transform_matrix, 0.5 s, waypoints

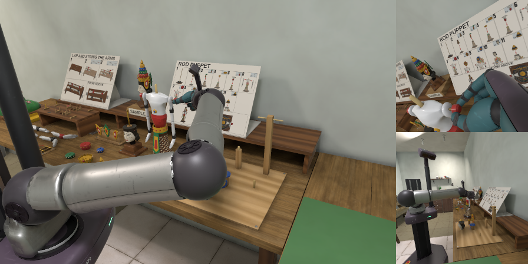R 275 508 286, -85 40 -34, 43 90 0, 4, tips 16 34 124, 16 59 126, 7 45 63, -10 43 56, -22 42 51. Base. Camera 446 -422 592, -10 90 -42, 99 9 -4
matrix: -0.308 0.428 -0.850 0.275 0.148 0.904 0.401 0.508 0.940 -0.002 -0.341 0.286; gripper: 0.004; thumb: 0.016 0.034 0.124; index: 0.016 0.059 0.126; middle: 0.007 0.045 0.063; ring: -0.010 0.043 0.056; little: -0.022 0.042 0.051
base: 0.000 0.000 0.000

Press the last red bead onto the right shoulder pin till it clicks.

matrix: -0.308 0.428 -0.850 0.267 0.148 0.904 0.402 0.512 0.940 -0.002 -0.341 0.287; gripper: 0.000; thumb: 0.017 0.043 0.122; index: 0.017 0.050 0.123; ring: -0.010 0.043 0.057
